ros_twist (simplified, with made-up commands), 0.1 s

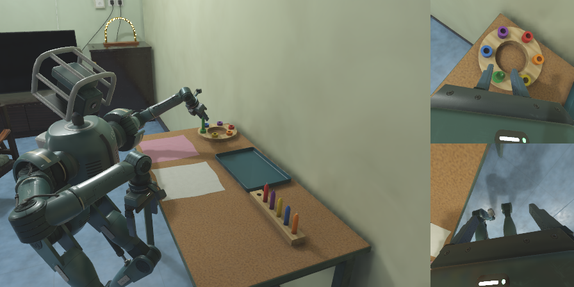R 388 -152 928, 0 0 -100, 0 -100 0, 110. L 174 772 917, 22 58 -79, 93 -36 0, 38. Base. Camera 920 -861 1613, -34 83 -43, 92 39 1

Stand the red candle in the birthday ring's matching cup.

right_twist: {linear: {x: 0.000, y: 0.000, z: 0.000}, angular: {x: 0.00, y: 0.00, z: 0.00}}
right_gripper: {position: 0.110}
left_twist: {linear: {x: 0.066, y: -0.066, z: 0.157}, angular: {x: -0.01, y: -0.01, z: -0.09}}
left_gripper: {position: 0.038}
cmd_vel: {linear: {x: 0.000, y: 0.000}, angular: {z: 0.00}}
